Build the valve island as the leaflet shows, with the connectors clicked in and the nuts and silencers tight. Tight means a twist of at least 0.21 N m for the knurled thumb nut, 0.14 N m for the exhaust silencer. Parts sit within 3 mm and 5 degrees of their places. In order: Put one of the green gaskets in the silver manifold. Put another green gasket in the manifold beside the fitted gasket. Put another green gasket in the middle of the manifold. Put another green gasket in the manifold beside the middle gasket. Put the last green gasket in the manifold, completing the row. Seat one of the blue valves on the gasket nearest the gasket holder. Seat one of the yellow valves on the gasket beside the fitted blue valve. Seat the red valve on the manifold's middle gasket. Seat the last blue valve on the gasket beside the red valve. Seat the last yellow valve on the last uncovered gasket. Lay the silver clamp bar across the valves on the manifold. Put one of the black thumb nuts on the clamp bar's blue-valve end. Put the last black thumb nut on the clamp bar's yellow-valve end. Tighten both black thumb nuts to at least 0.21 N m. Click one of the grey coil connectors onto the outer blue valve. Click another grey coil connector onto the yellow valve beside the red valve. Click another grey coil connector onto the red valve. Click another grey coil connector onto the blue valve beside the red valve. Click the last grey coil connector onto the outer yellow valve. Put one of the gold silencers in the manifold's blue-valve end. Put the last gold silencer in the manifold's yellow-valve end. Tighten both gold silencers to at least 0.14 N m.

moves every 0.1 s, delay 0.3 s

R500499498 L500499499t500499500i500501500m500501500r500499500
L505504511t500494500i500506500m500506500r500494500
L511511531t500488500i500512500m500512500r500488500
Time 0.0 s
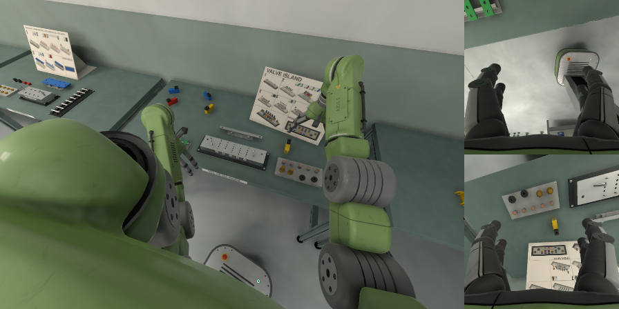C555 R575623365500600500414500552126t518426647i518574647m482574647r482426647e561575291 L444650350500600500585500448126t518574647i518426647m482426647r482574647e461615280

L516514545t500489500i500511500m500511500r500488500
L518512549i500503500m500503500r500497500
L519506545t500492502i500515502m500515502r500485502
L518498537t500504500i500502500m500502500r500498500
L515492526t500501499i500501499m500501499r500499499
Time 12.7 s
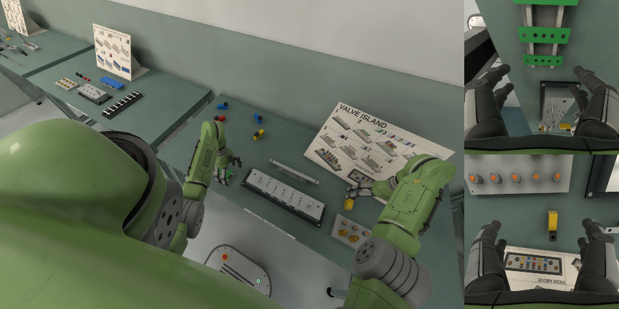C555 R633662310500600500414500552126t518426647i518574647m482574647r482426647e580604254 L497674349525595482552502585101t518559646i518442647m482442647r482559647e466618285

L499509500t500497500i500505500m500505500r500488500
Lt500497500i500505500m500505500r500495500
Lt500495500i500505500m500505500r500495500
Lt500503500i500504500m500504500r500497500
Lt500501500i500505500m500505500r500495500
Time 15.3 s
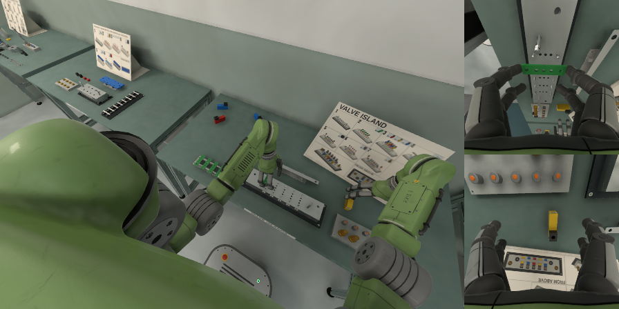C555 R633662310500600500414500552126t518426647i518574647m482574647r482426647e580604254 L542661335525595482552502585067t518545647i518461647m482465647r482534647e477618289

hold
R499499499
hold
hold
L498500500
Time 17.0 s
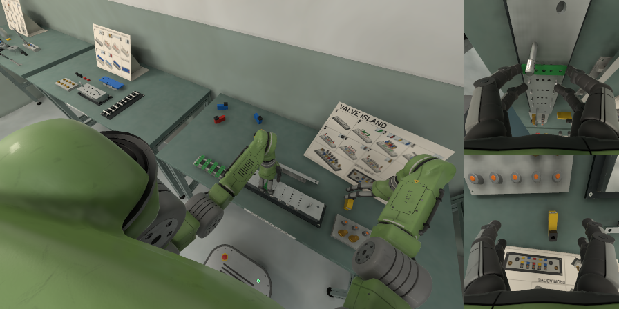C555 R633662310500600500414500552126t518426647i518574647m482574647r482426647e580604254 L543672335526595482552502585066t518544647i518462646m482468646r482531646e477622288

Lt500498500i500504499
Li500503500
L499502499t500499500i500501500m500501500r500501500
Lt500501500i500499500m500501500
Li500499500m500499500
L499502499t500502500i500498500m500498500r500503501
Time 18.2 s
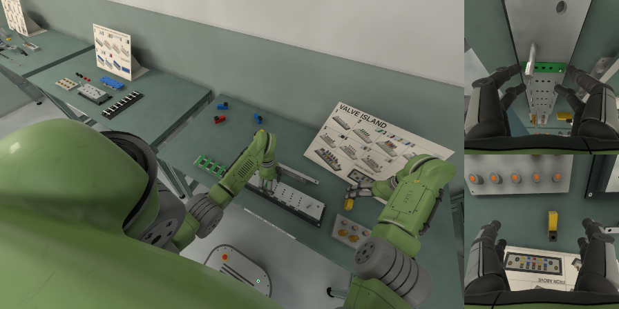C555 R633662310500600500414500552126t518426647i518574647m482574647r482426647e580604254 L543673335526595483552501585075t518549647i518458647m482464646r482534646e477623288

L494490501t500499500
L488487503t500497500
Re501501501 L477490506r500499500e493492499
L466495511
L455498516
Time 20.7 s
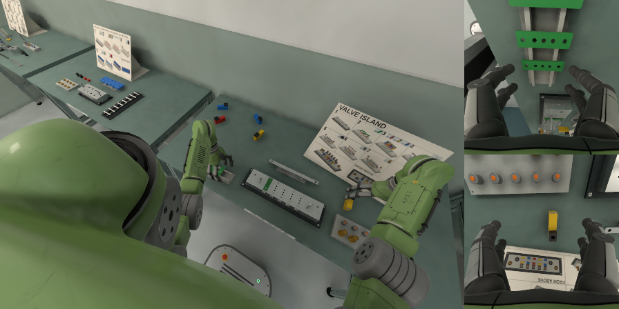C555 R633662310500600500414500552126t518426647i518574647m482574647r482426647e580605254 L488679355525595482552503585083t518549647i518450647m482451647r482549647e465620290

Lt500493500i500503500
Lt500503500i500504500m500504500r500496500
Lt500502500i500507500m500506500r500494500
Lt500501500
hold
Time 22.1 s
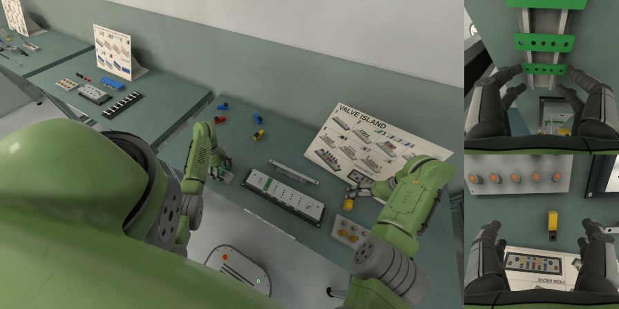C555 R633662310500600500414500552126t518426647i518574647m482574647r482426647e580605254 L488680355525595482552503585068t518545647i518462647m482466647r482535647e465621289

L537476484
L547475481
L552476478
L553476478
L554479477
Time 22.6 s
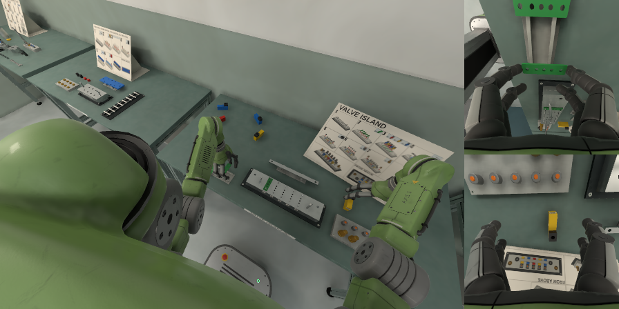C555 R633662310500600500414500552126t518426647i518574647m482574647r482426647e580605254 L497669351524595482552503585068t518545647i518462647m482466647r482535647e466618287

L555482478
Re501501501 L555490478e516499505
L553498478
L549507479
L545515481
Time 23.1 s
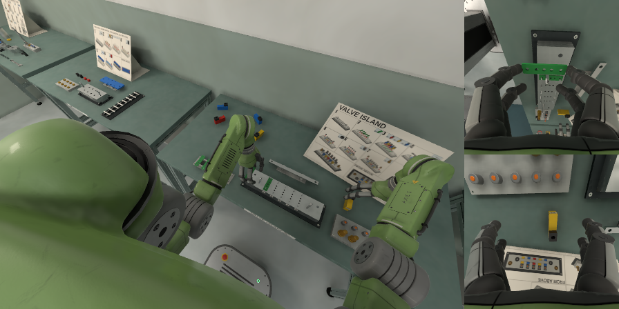C555 R633662310500600500414500552126t518426647i518574647m482574647r482426647e580605254 L525658340524595482552503585068t518545647i518462647m482466647r482534647e472617286

L533527486
L520533491
L508524496
L502509499
hold
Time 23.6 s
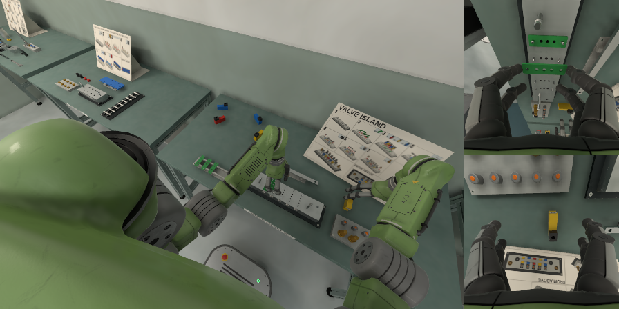C555 R633663310500600500414500552126t518426647i518574647m482574647r482426647e579606254 L549664330524595482552503585068t518545647i518462647m482466647r482534647e480620289

L498500500501500499500
hold
hold
hold
hold
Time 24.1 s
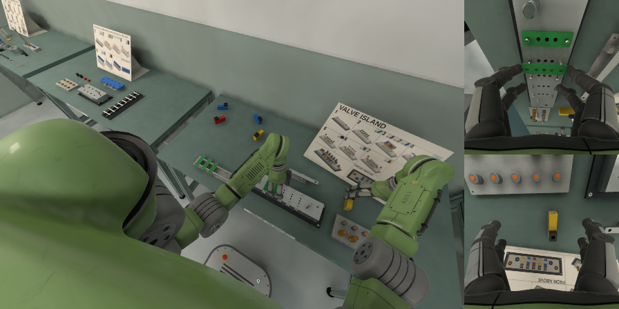C555 R633663310500600500414500552126t518426647i518574647m482574647r482426647e580606254 L551670329525595482552503585068t518545647i518462647m482466647r482534647e480623288

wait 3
L499502500t500497499i500504499m500502499r500498499
L499504501i500505499m500503499r500497499
L500505501t500495500i500506499m500504500r500496500
L500505500
L499506499
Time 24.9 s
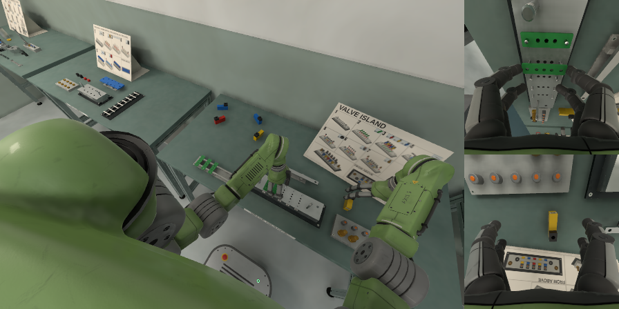C555 R633663310500600500414500552126t518426647i518574647m482574647r482426647e580606254 L551671330525595482552502585067t518545646i518462647m482467646r482533646e480623288

L499505499t500497500m500499500r500501500
L499503499i500504500
Lm500498500r500503501
Lt500498500i500503500m500498500r500503501
Lt500497500i500504500m500499500
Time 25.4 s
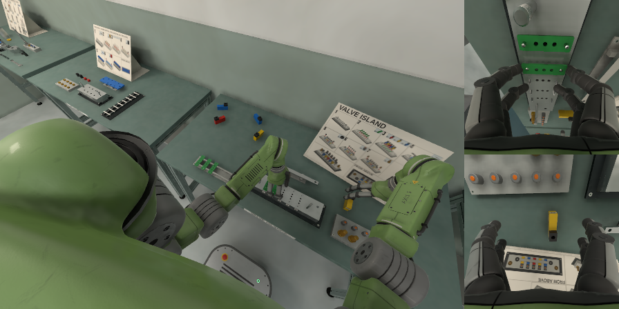C555 R633663310500600500414500552126t518426647i518574647m482574647r482426647e580606254 L552673330525595482552502585067t518545647i518462647m482469646r482530646e480624288

Lt500498500r500501501
Lt500499500i500501500m500501500r500501500
L499503499t500501500i500499500m500501500
Lt500502500m500499500r500502500
Lt500502500i500498500m500497500r500503501
Lt500503500i500497500m500496500r500504501
Lt500505500i500493500m500492500r500510501
Lt500510500i500488500m500482500r500525501
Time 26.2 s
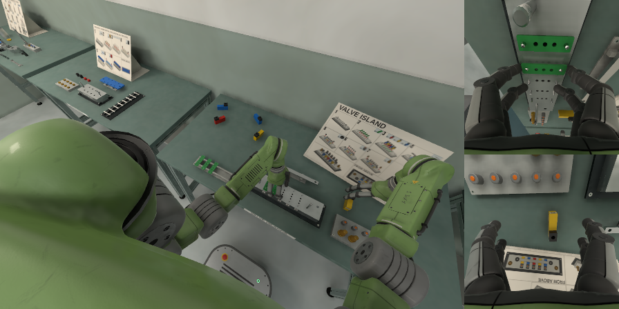C555 R633663310500600500414500552126t518426647i518574647m482574647r482426647e580606255 L552674330526595483552501585069t518546647i518461647m482468646r482530645e480624288

Lt500514500i500484500m500478500r500536500
L499501500i500487499m500482500r500531499
L499497500t500505500r500510500
L495488501t500499500r500498501
L490481503t500497500r500494501
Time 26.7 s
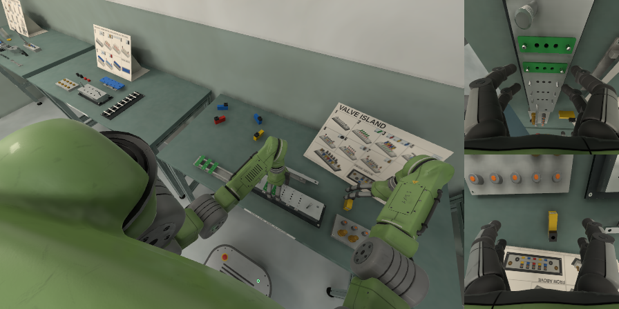C555 R633663310500600500414500552126t518426647i518574647m482574647r482426647e580606255 L551674330525595482552502585093t518557647i518449647m482451647r482551647e480624288

L478482508
L464490514
L451497519
L444501523
L441504524
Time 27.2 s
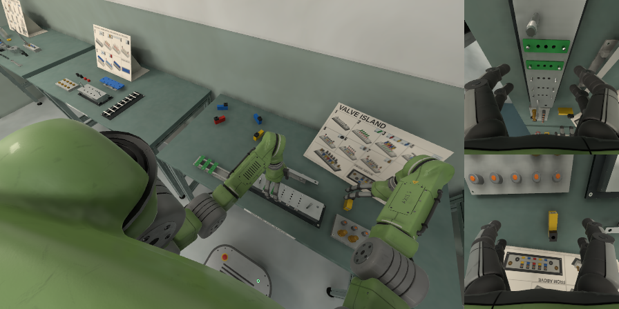C555 R633663310500600500414500552126t518426647i518574647m482574647r482426647e580606254 L547669332525595483552502585102t518560647i518441646m482441647r482560647e478623288

L440506524
L440507524
L439506525
L439507524
L440507524500500501500
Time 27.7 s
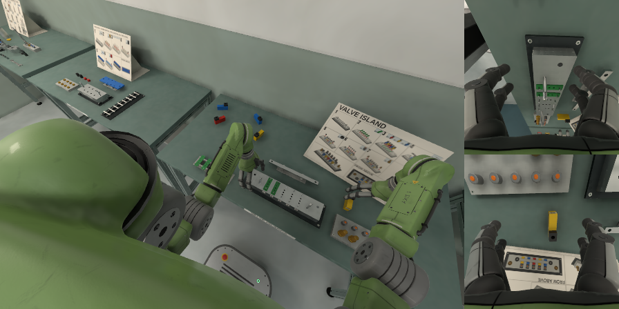C555 R633663310500600500414500552126t518426647i518574647m482574647r482426647e580606254 L520669343526595482552502585102t518559647i518441646m482441647r482559647e470621286

L444507523
L449506521
L462506515
L476506508
L488504503
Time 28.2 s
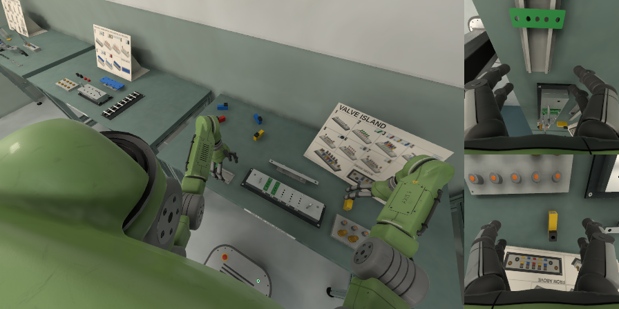C555 R633663310500600500414500552126t518426647i518574647m482574647r482426647e580606254 L490672356526595482552502585102t518559647i518441646m482441647r482559647e465619291

hold
hold
hold
hold
hold
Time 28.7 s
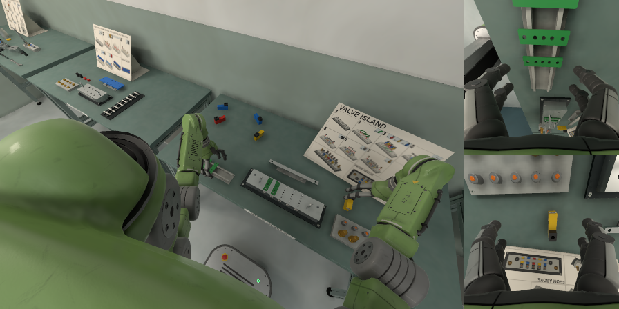C555 R633662310500600500414500552126t518426647i518574647m482574647r482426647e580606254 L478675361526595482552502585102t518559647i518441646m482441647r482559647e463618295

L500499499
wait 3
L500507499t500495500i500507500m500505500r500494500
L501514499t500490500i500512500m500511500r500489500
L501515499t500490500i500513500m500512500r500488500
L500510499t500492500i500513500m500512500r500488500
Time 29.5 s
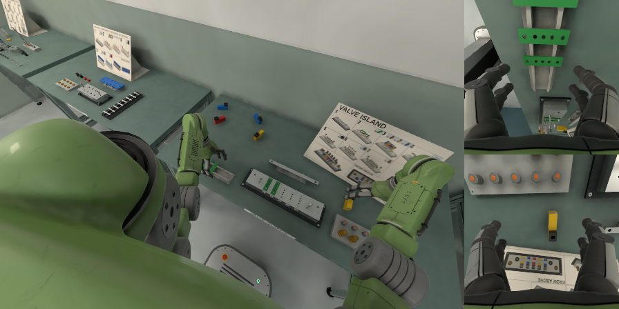C555 R633663310500600500414500552126t518426647i518574647m482574647r482426647e580606254 L479675361525595482552502585102t518559647i518441646m482441647r482559647e463618295

L499505499t500495500i500506500m500511500r500489500
Lt500495500i500506500m500505500r500495500
Lt500494500m500504500r500496500
Lt500503500m500503500r500497500
Lt500503500i500504500m500504500r500495500
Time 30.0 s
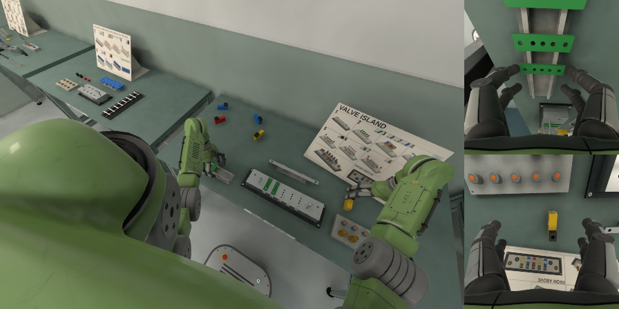C555 R633663310500600500414500552126t518426647i518574647m482574647r482426647e580606254 L479681360525595482552503585073t518546647i518458646m482458647r482542647e463620294

Lt500501500i500505500m500505500r500495500
Li500503500m500503500r500498500
Li500503500m500503500r500498500
L500498499t500498500r500498500
L501492498i500503500
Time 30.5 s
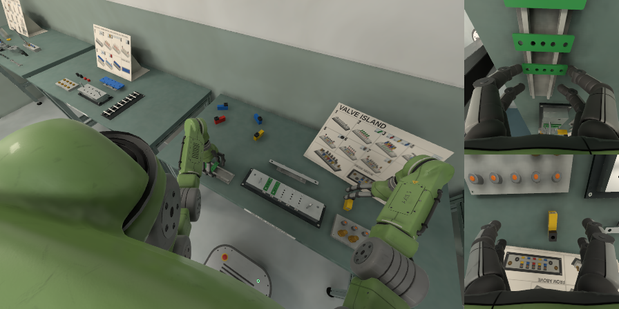C555 R633663310500600500414500552126t518426647i518574647m482574647r482426647e580606254 L479681360525595482552502585069t518547647i518462646m482463647r482536647e463620294

L503484497t500497500m500501500r500498500
L511480494
L521480490
L533480484
L543480480
L549480477
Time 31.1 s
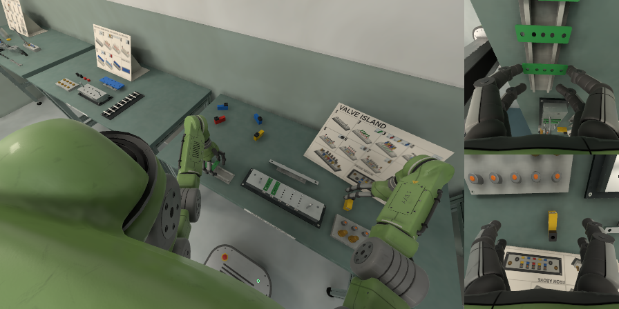C555 R633662310500600500414500552126t518426647i518574647m482574647r482426647e580606254 L481675359525595482552502585068t518546647i518462646m482465647r482534647e463619293

L551480477
L551480477
L551481477
L551483476
L550485476
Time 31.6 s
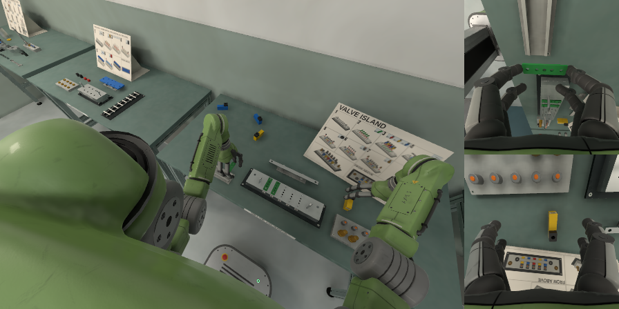C555 R633663310500600500414500552126t518426647i518574647m482574647r482426647e580606254 L503665350525595483552502585067t518546647i518462647m482465647r482534647e467618287

L550491476
L551496477
L552503477
L551509477
L547516479
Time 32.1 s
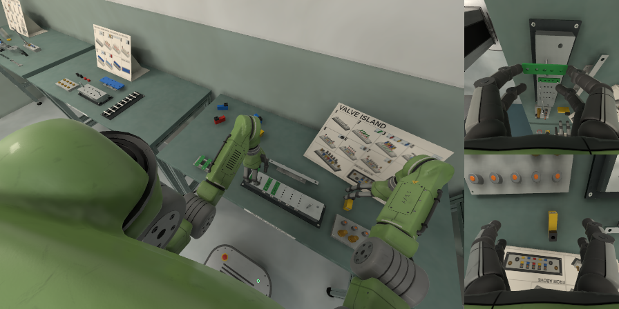C555 R633663310500600500414500552126t518426647i518574647m482574647r482426647e580606254 L529657338524595482552502585067t518546647i518462647m482465647r482534647e473619287

L541521482
L530523486
L518522491
L507514496
L501505499
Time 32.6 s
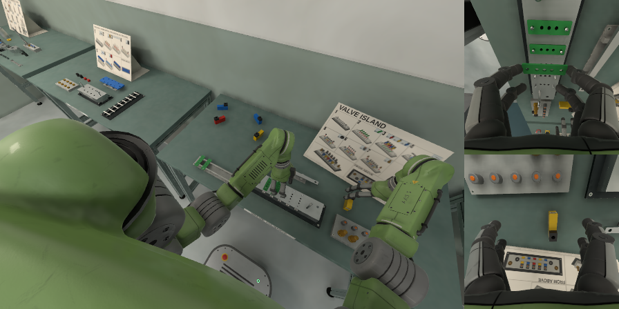C555 R633663310500600500414500552126t518426647i518574647m482574647r482426647e580606254 L554664327524595482552503585067t518546647i518462647m482465647r482534647e483623289

hold
L499500500500500499500
hold
hold
hold
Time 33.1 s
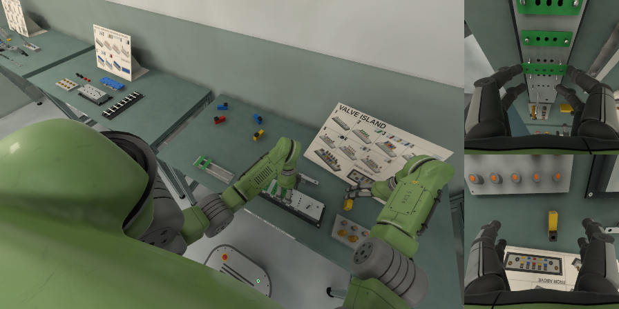C555 R633663310500600500414500552126t518426647i518574647m482574647r482426647e580606254 L559670325525595482552502585067t518546647i518462647m482465647r482534647e484625288

hold
L498500500
hold
L498499500
hold
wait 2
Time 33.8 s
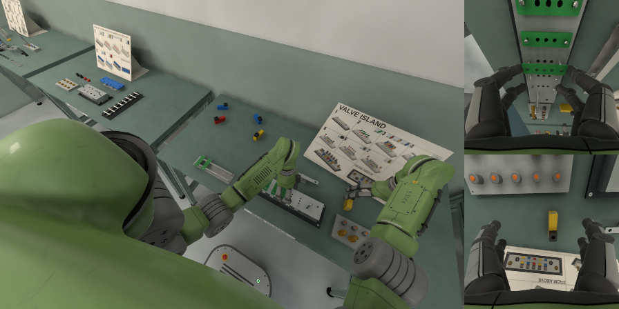C555 R633663310500600500414500552126t518426647i518574647m482574647r482426647e580606254 L559670325525595482552502585067t518546647i518462647m482465647r482534647e484626288

L499503499i500505499m500503499r500498499
L500506499t500497499i500506499
L500507499t500496500m500503500r500497500
L499505499t500495500m500502500r500498500
L499505499
L499505500
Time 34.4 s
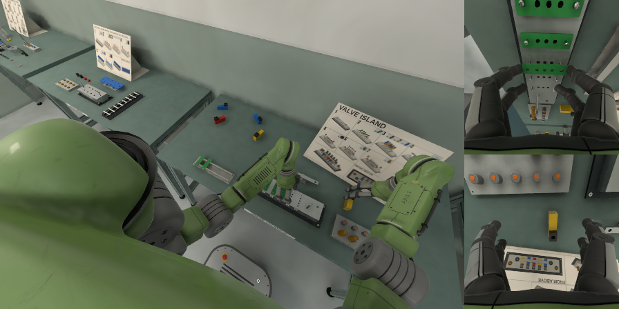C555 R633663310500600500414500552126t518426647i518574647m482574647r482426647e580606254 L559671325525595482552502585067t518546647i518463646m482467646r482532646e484626288

L499503500
hold
hold
L499502499t500498500i500503500
Lt501500500i500501500r500500501
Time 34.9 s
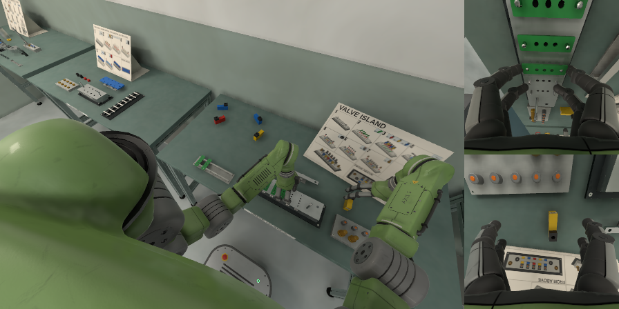C555 R633663310500600500414500552126t518426647i518574647m482574647r482426647e580606254 L560674325526595482552502585066t518545647i518463646m482469646r482529646e484627288

Lt500501500i500499500m500499500r500501500
Lt500502500i500498500m500498500r500503500
Lt500503500i500498500m500497500r500504500
Lt500504500i500497500m500496500r500505500
Lt500510500i500490500m500487500r500518501
Lt500516499i500485500m500479500r500532500
Lt500517499i500483500m500478500r500541499
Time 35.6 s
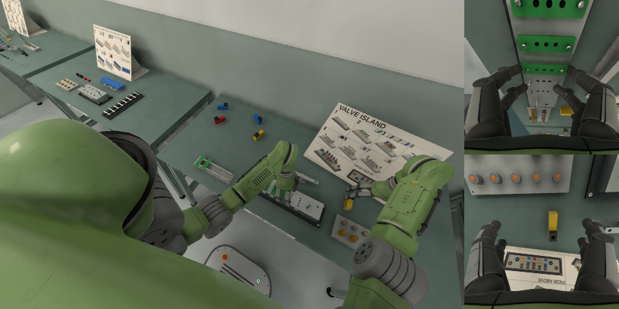C555 R633663310500600500414500552126t518426647i518574647m482574647r482426647e580606255 L560674325526595482552502585071t518547646i518461646m482467646r482529645e484627288

L499498502t500508500m500485500r500545497
L498491504t500499501r500548495
L495485506t500495501r500537494
L483484509t500494500r500497500
L469488512r500484504
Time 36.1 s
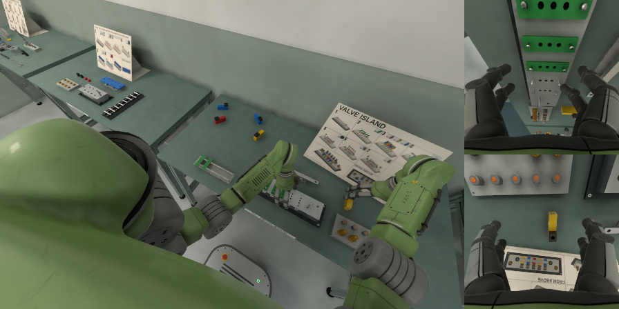C555 R633662311500600500414500552126t518426647i518574647m482574647r482426647e581606255 L559673325526595482552502585108t518566646i518442647m482443647r482558647e484627289

L456494517r500484504
L447498522r500491502
L444501525
L443502526
L444504525
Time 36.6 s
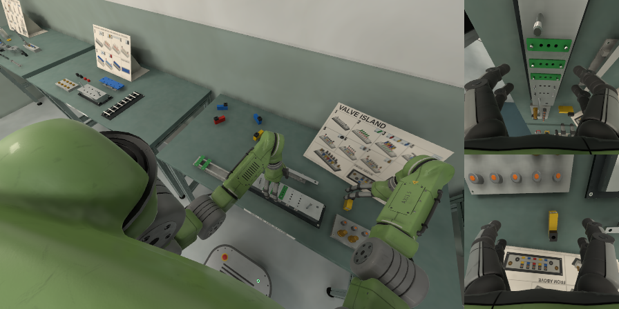C555 R633663310500600500414500552126t518426647i518574647m482574647r482426647e579606254 L545667331526595482552502585102t518559646i518441646m482442647r482562646e478625287

L444505525
L443505525
L443505525
L443505524
L444506525
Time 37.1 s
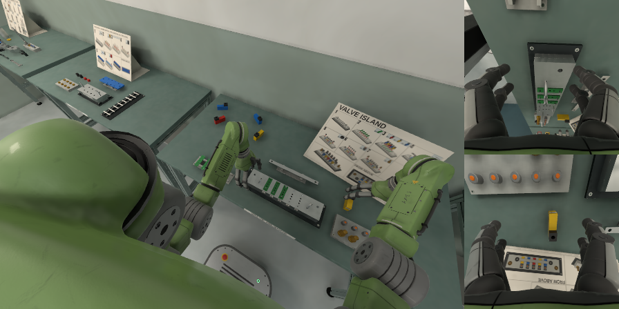C555 R633663310500600500414500552126t518426647i518574647m482574647r482426647e580606254 L516669345526595482552502585102t518559646i518441646m482442647r482560646e470624286

L444506525
L444505525
L447504523
L454504520
L466505514
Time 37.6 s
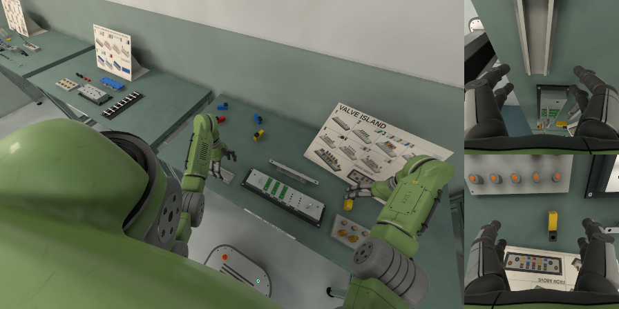C555 R633663310500600500414500552126t518426647i518574647m482574647r482426647e580606254 L488672358527595482552502585102t518559646i518441646m482442647r482560646e465621292

L478505509
L490503503
hold
hold
L500499499
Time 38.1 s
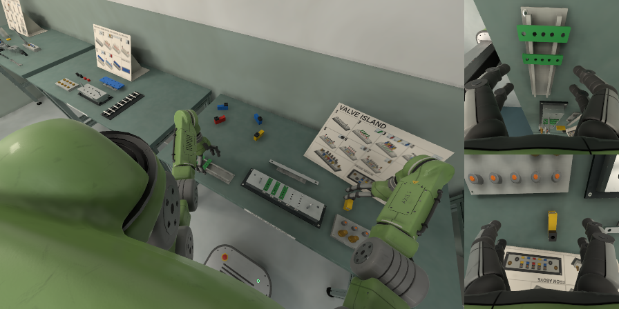C555 R633662310500600500414500552126t518426647i518574647m482574647r482426647e580606254 L470675366526595482552502585102t518559646i518441646m482442647r482560646e461618300

hold
hold
L500508499t500496500i500506500m500506500r500494500
L500515499t500491500i500512500m500511500r500488500
L500515499t500490500i500512500m500512500r500487500
L500509499t500492500i500512500m500512500r500488500
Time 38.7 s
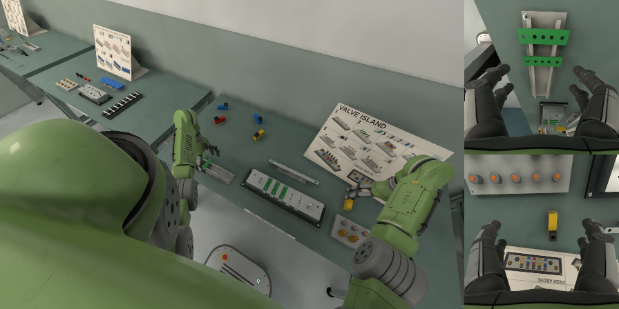C555 R633663310500600500414500552126t518426647i518574647m482574647r482426647e580606254 L470675366526595482552502585102t518559646i518441646m482442647r482560646e460618300

Lt500494500i500505500m500510500r500495500
L500501499t500495500i500505500m500505500r500495500
Lt500494500i500505500m500504500r500495500
Lt500503500i500503500r500497500
Lt500501500i500505500m500504500r500495500
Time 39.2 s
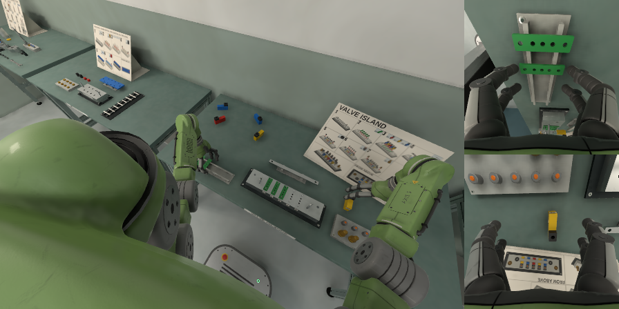C555 R633663310500600500414500552126t518426647i518574647m482574647r482426647e580606254 L470681366526595482552502585075t518547646i518456646m482457647r482544646e460621300

Li500505500r500496500
Lt500498500
Lm500504500r500498500
hold
Lt500498500m500503500r500499500
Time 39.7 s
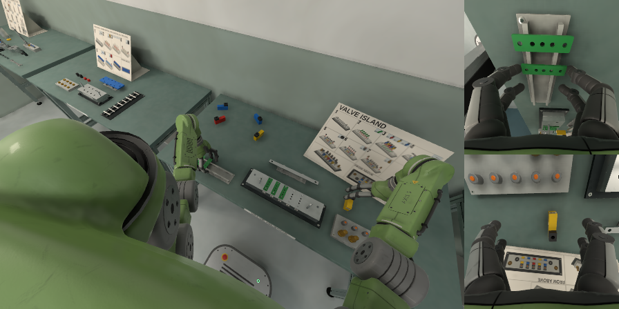C555 R633663310500600500414500552126t518426647i518574647m482574647r482426647e580606254 L470681366526595482552502585069t518546646i518461646m482462647r482538646e460621300

L500499498i500503500r500499500
hold
hold
L500499499
hold
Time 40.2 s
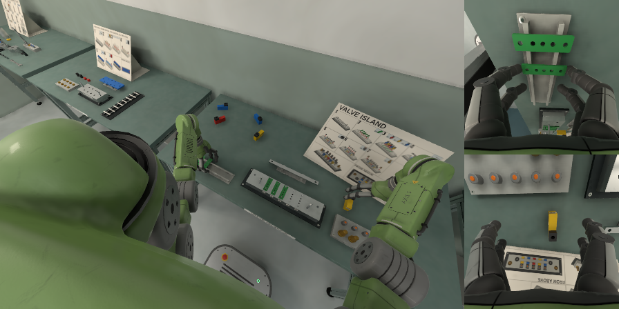C555 R633663310500600500414500552126t518426647i518574647m482574647r482426647e580606254 L470681366526595482552502585068t518545647i518462647m482466647r482537646e460621300

hold
L500492499
L503485497
L512481493
L523482488
L536481482
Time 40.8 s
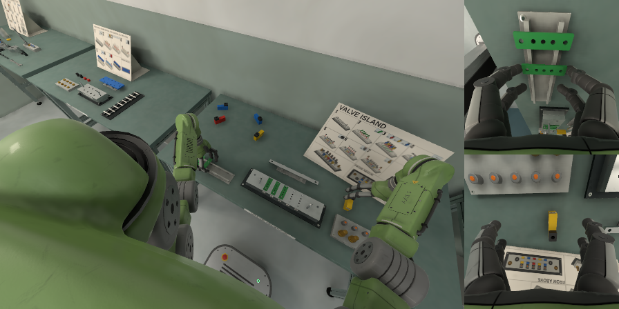C555 R633663310500600500414500552126t518426647i518574647m482574647r482426647e580606254 L470679366525595482552502585068t518545647i518462647m482466647r482536646e460621300

L546482477
L552482474
L555482474
L555482474
L554482474
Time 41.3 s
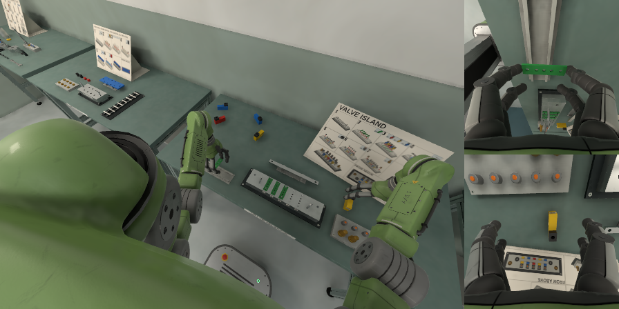C555 R633663310500600500414500552126t518426647i518574647m482574647r482426647e580606254 L487669358525595483552502585068t518545647i518462647m482466647r482536646e464619293

L554482473
L554483473e511499499
L554487473e513499499
Re501499501 L554492474e515503503
L555497474
